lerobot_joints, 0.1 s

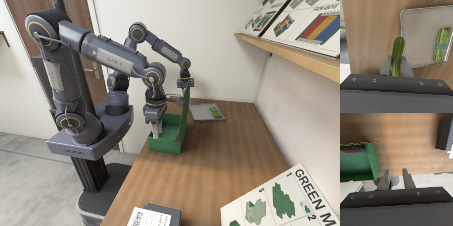R joints -28 20 -28 97 -12 67 8, 449 -224 1022, 0 0 -100, -1 -100 0, 30. L joints -29 35 -52 94 11 51 74, 501 301 951, 11 1 -99, 99 10 11, 23. Torso joints 500. Base. Camera 593 -679 1381, -18 85 -50, 98 21 0
{"right_j1.pos": -28.5, "right_j2.pos": 19.9, "right_j3.pos": -27.6, "right_j4.pos": 96.6, "right_j5.pos": -11.9, "right_j6.pos": 66.6, "right_j7.pos": 7.8, "right_grip.pos": 28, "left_j1.pos": -29.1, "left_j2.pos": 35.0, "left_j3.pos": -52.0, "left_j4.pos": 94.2, "left_j5.pos": 11.5, "left_j6.pos": 50.7, "left_j7.pos": 74.0, "left_grip.pos": 21, "t1.pos": 500.3, "forward.pos": 0.0, "left.pos": 0.0, "turn_left.pos": 0.0}

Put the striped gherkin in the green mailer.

{"right_j1.pos": -28.4, "right_j2.pos": 20.0, "right_j3.pos": -27.6, "right_j4.pos": 96.5, "right_j5.pos": -11.9, "right_j6.pos": 66.5, "right_j7.pos": 7.7, "right_grip.pos": 28, "left_j1.pos": -40.0, "left_j2.pos": 29.6, "left_j3.pos": -54.4, "left_j4.pos": 107.3, "left_j5.pos": 7.8, "left_j6.pos": 42.8, "left_j7.pos": 77.0, "left_grip.pos": 19, "t1.pos": 500.2, "forward.pos": 0.0, "left.pos": 0.1, "turn_left.pos": 0.0}
